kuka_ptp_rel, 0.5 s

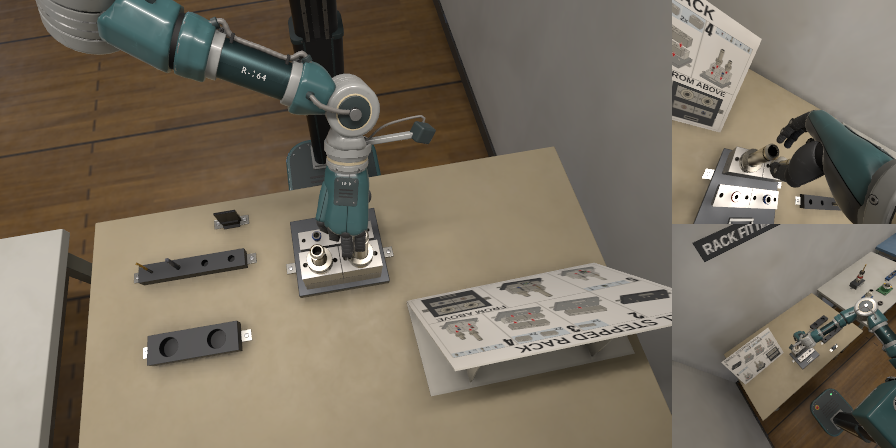R joints 97 19 -117 97 54 -69 105, 587 4 244, 0 0 -100, 97 -24 0, 30, tips 15 24 124, 24 69 126, 6 69 125, -10 40 65, -21 39 58. Torso joints 896. Base. Camera 824 -29 869, -38 0 -93, 14 99 -5

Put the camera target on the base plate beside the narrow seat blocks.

PTP_REL {A1 2.04, A2 17.04, A3 -5.33, A4 16.77, A5 -9.82, A6 3.46, A7 -0.79}
GRIP(29.7)
SET_ring({ring_x 0.0, ring_y -0.1, ring_z 1.0})
SET_little({little_x 0.1, little_y -0.5, little_z 1.1})
